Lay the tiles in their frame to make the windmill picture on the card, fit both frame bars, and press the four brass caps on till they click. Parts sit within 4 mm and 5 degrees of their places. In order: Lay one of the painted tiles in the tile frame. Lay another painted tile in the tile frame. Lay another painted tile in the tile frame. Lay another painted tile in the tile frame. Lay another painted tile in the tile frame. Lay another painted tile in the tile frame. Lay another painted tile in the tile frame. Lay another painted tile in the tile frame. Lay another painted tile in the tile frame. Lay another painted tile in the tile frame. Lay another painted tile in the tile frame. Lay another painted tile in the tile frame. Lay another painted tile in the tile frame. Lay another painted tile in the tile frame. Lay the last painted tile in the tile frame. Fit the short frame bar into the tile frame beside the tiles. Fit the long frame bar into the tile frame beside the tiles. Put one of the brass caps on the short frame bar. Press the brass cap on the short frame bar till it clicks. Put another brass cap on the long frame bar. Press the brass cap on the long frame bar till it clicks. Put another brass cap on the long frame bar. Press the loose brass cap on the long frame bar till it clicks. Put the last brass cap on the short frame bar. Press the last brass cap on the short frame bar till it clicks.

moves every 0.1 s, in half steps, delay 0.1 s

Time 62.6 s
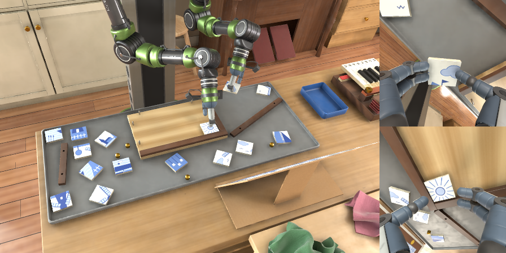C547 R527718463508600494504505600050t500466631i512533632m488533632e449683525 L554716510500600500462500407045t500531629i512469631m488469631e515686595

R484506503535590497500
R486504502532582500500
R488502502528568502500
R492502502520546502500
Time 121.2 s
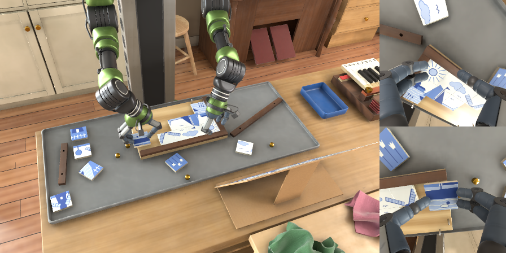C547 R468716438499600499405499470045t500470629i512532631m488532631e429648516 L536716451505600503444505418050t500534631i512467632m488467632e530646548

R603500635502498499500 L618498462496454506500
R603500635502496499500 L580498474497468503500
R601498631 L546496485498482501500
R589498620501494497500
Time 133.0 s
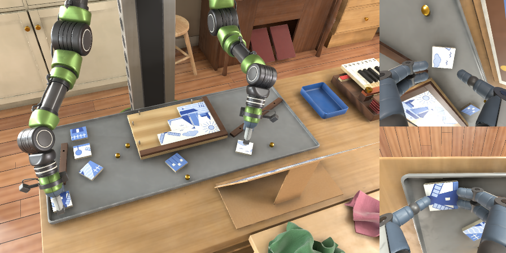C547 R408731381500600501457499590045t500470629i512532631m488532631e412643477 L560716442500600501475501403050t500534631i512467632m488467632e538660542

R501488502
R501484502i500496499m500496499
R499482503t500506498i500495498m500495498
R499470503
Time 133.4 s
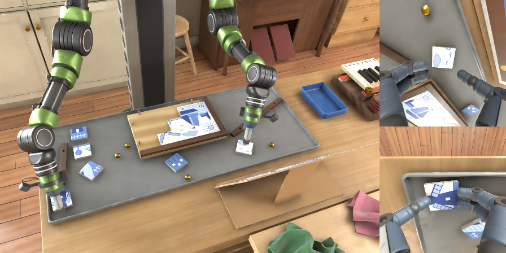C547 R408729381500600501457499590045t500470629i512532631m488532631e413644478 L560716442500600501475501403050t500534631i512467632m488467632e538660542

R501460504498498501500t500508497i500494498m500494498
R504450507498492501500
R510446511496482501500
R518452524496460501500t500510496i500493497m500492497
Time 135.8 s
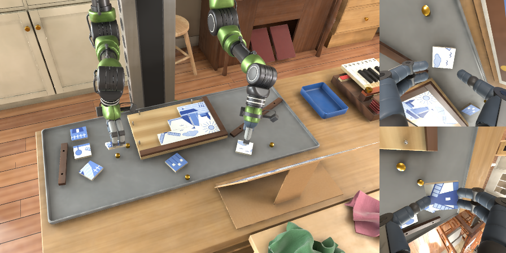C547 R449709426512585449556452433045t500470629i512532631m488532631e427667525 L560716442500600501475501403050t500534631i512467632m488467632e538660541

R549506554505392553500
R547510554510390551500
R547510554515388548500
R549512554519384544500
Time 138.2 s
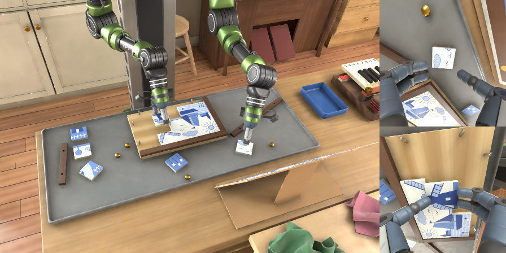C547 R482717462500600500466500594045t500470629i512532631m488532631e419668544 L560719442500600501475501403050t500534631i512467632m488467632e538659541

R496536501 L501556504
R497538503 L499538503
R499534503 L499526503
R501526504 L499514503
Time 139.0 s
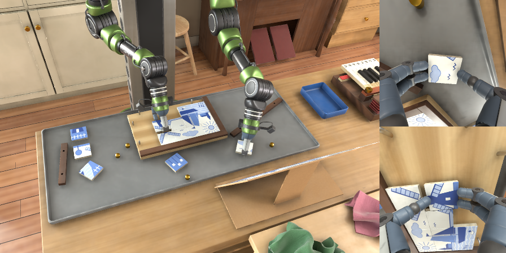C547 R482726462500600500466500594045t500470629i512532631m488533631e419668544 L561731442500600501475501403050t500534631i512467632m488467632e538659540

Lt500496499i500504498m500504498
L499502503t500495499i500505498m500505498
hold
Li500499500m500499500
Lt500498499i500502499m500502499
Lt500494497i500505498m500505498
Lt500490496i500509497m500509497
Lt500489495i500510497m500510497
Rt500508497i500493499m500493498
R501498502497500499500t500503499i500498499m500497499
R499496503493500498500t500499500i500501501m500501501
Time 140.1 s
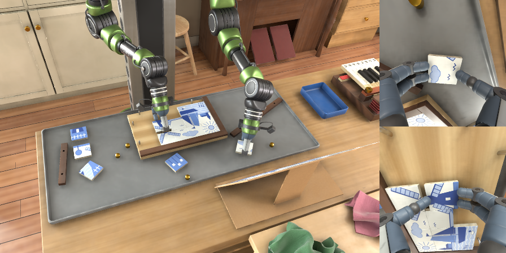C547 R482726462501600500466500594045t500470629i512532631m488533631e419668544 L561731442500600501475501403045t500531629i512469631m488469631e538659540

R499494504484500495500t500498500i500502503m500502503 L499500503
R500494506474500492500 L499498503
R502496499477500493500t500498500 L499496503
R504498492
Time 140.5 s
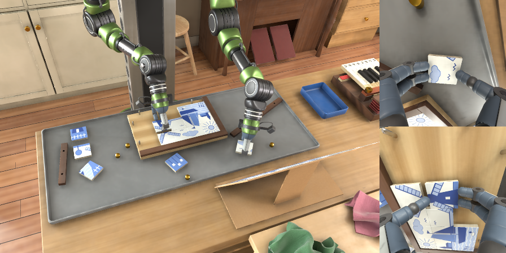C547 R482725462504599488466513593049t500469629i512535634m488535634e414668548 L561731443500600501475501403045t500531629i512469631m488469631e538659540

R506498487 L500494500
R508500487499500498500 L500494500
R506500492 L500490500
L499488503
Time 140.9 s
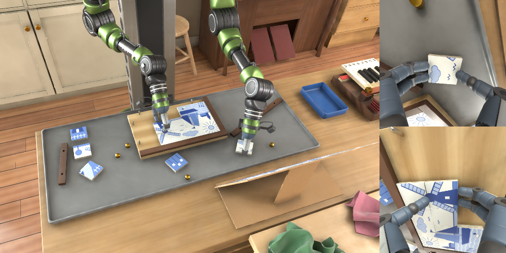C547 R483726460505599486466515593050t500468629i512535634m488535634e416668547 L561730442500600501476501403045t500531629i512469631m488469631e538659540

R499490503 L499480503
R496482506 L499470503
R494470508 L501454502
R494466508t500498502i500498498m500498498 L501444502
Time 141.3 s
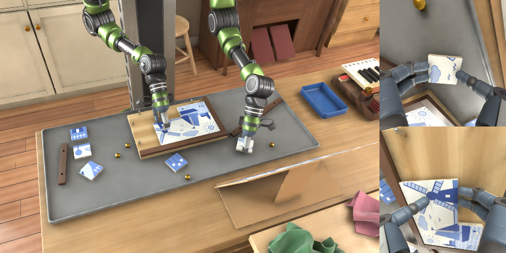C547 R483723460505599486466515593050t500468629i512535634m488535634e415668548 L561725443500600501475501403045t500531629i512469631m488469631e538659541

R496466506 L499444503
R497472505 L498452501
L498468501
R499492503
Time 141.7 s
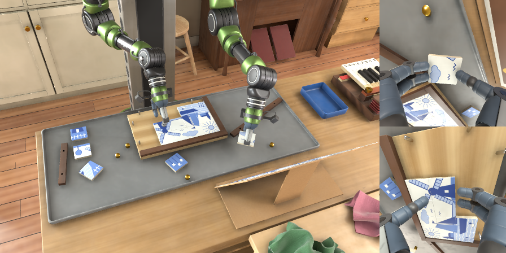C547 R482718461506599486466515593050t500466631i512533632m488533632e414668549 L561717443500600501476501403045t500531629i512469631m488469631e538660542

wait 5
R498500501
L498498501
hold
hold
hold
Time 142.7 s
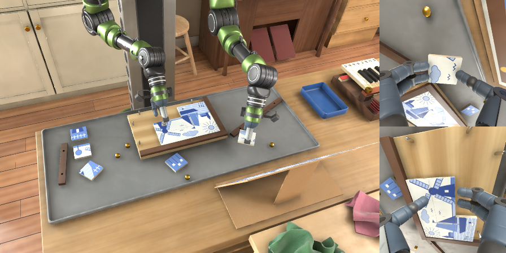C547 R482718461505599486466515593050t500466631i512533632m488533632e414668549 L560716442500600501475501403045t500531629i512469631m488469631e538659541

R491498499500504500500 L497498503499506498500
R479496494502512499500 L492498502497514499500
R450492481505532496500 L480498502497534499500
R415490464506556494500 L467496502498556501500
R378492447510582492500 L454496502497584499500
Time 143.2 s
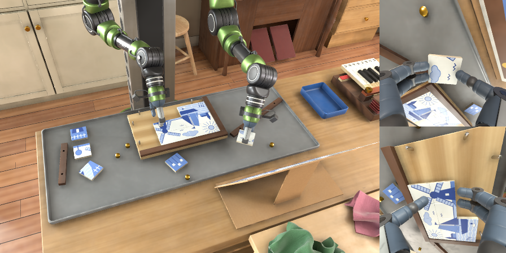C547 R479717459505599487474514595050t500466631i512533632m488533632e415668549 L559716443501600500467500406045t500531629i512469631m488469631e538660542

R351494437513600494500 L444494503495602497500
R336496429513610496500 L438494503490612495500
R331496426514614498500 L436492504487616494500
R329498427512614498500 L436488504484618490500
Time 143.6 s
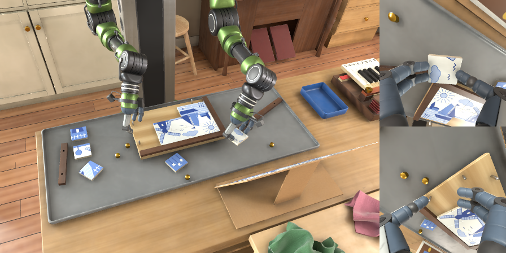C547 R451716447504600493537505593050t500466631i512533632m488533632e420668545 L549716443503600495416499446045t500531629i512469631m488469631e537658538

R334498430511612501500 L434486504481618487500
R349498437509598503500 L433486507477618482500
R374496448508582504500 L435486506474616479500
R413494465506556504500 L437484508472614473500
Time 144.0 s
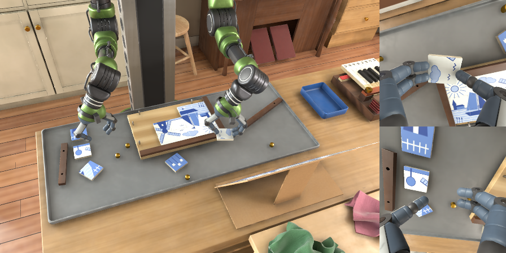C547 R422717435503600498586499551050t500466631i512533632m488533632e424668529 L537714443503598480402506516045t500531629i512469631m488469631e534658536

R450494481504532505500 L437484508469614468500
R479496492501514504500 L437486508472612465500
L437488506477610461500
R500498500 L437490506480608456500
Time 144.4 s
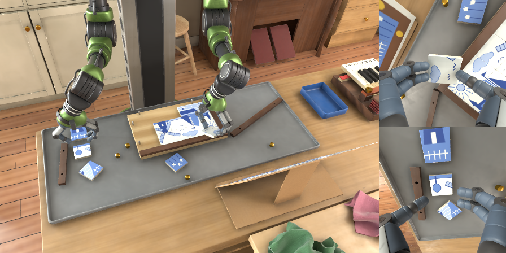C547 R413716432501600500594499533050t500466631i512533632m488533632e423667524 L526711444501592460438532572045t500531629i512469631m488469631e528659539

L436492504483608453500
L436494504489608453500
L436498504497606453500
L436500504504606453500
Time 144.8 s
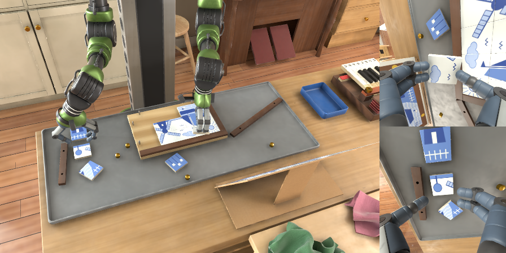C547 R413716432501600500594499533050t500466631i512533632m488533632e423667524 L516710444497588452498548588045t500531629i512469631m488469631e523660541

L437504501507606451500
L437506501512608452500
L437508501517608455500
L438510503522610457500
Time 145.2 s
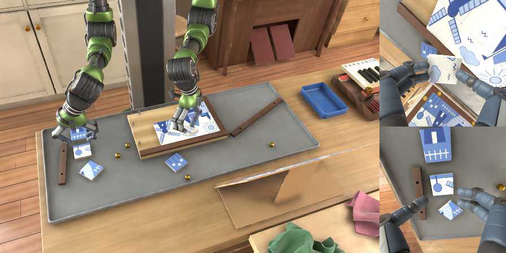C547 R413716431500600500594500533050t500466631i512533632m488533632e423667523 L503711444493592461571532562045t500531629i512469631m488469631e514658538

L437512501525612460500
L437514501526614464500
L437514501528614470500
L437512501526614475500t500489497
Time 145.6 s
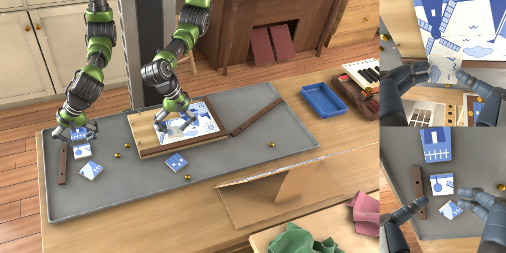C547 R413716431501600500594500533050t500466631i512533632m488533632e423667523 L493714444495597477599508511045t500531629i512469631m488469631e509656536

L437508501521616481500
L440506503516616484500
L441504505511614488500
L449502504506602494500
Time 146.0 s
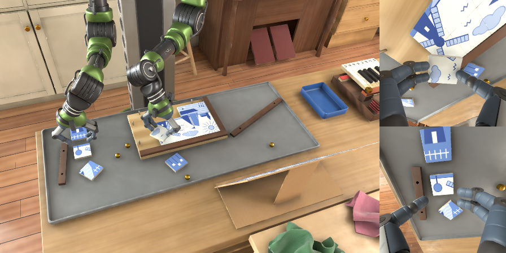C547 R413716431501600500594499533050t500466631i512533632m488533632e423667524 L481716444499600495582498443045t500532630i512470631m488470631e505655535

L457502503503584497500
L471500501502556499500
L484500501502532499500
L492500502501516502500
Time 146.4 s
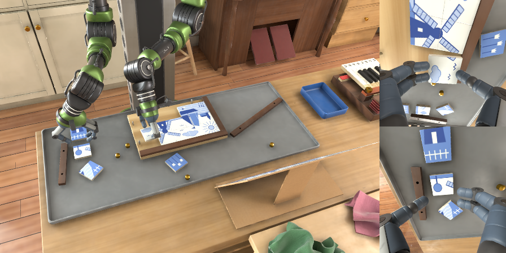C547 R413716432501600500594499533050t500466631i512533632m488533632e423667524 L473716444501600499541499409045t500532630i512470631m488470631e504656538

hold
hold
hold
hold
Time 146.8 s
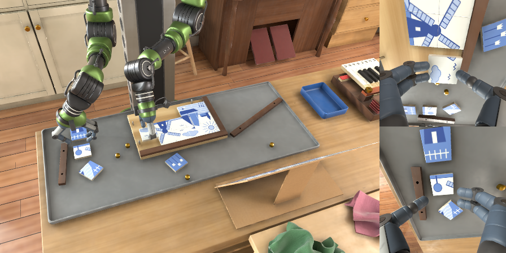C547 R413716431501600500594499533050t500466631i512533632m488533632e423667523 L472717444500600499534499406045t500532630i512470631m488470631e505656538

hold
L503498503
hold
R503498503
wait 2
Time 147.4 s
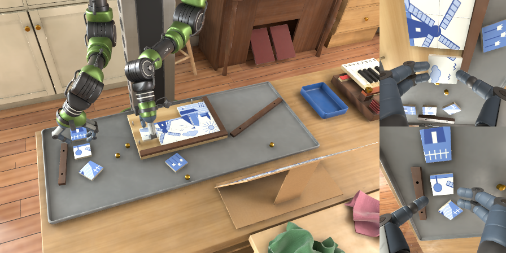C547 R413716432501600500594499533050t500466631i512533632m488533632e423667524 L472717444500600499534499406045t500532630i512470631m488470631e505657539

hold
R501530504 L501520502499498498500
R499562504 L501540502
R499570504 L501546504
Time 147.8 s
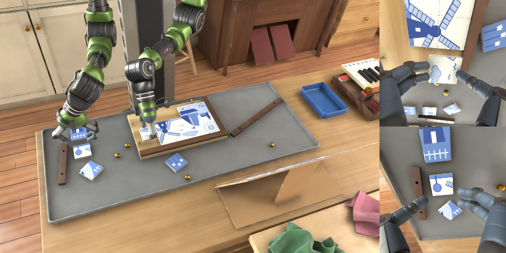C547 R413718432501600500594499533050t500466631i512533632m488533632e423667524 L472718444501600499534499406045t500532630i512470631m488470631e505657539

R501556502 L501538504
R501538502500500500500 L506526504
R501524504 L508518506
R501514504 L510510505
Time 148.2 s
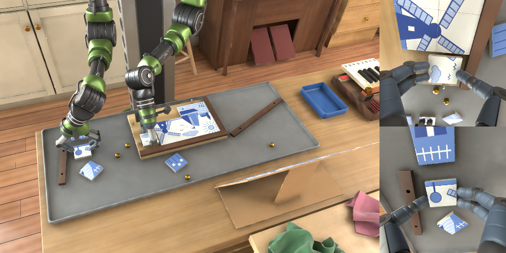C547 R413729432501600501594499533050t500466631i512533632m488533632e423667523 L473726445501600499535499406045t500532630i512470631m488470631e505656538

Rt500504499i500496499m500496499 L506502504t500491497i500507498m500507498
R501502502t500505499i500495499m500495499 L503496503497500499500t500497499i500502499m500502499
R501502502i500500499m500500499 L501494502492500496500t500501500i500499500m500499500
Ri500501500m500501500 L499492503479500492500t500502501i500498501m500498501
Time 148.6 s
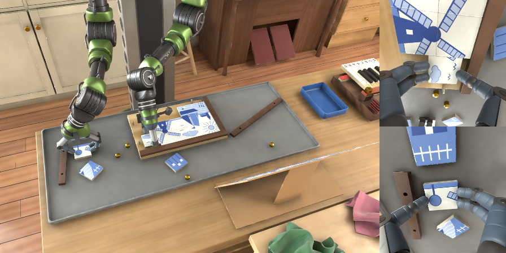C547 R413730432500600500594499533047t500467630i512532632m488532631e423667523 L473726445501600499535499406045t500532630i512470631m488470631e505656538

Rt500501499 L499490503467500490500t500503502i500497502m500497502
Rt500505498i500497499m500497499 L501492497472500492500i500498501
R501500504t500504499 L507496489
R501498504 L509500482
